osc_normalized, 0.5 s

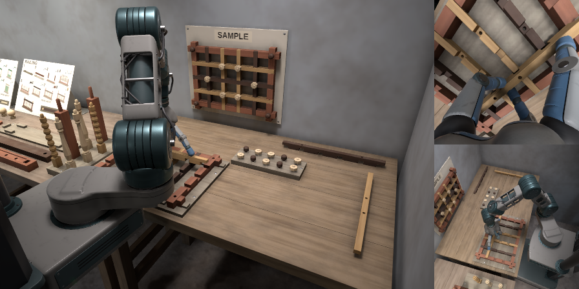R 436 104 866, -8 -1 -100, 99 12 -8, 9, tips 0 -14 156, 117 0 143, 0 14 156, -118 0 143. Base. Camera -240 -612 1410, 71 51 -48, 56 -82 -3

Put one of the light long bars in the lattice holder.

[-0.001, 0.005, -0.050, 0.000, 0.000, 0.000, 1.00, 0.000, 0.000, 0.000, 0.000, 0.000, 0.000, 0.000, 0.000, 0.000, 0.000, 0.000, 0.000, 0.000, 0.000, 0.000]
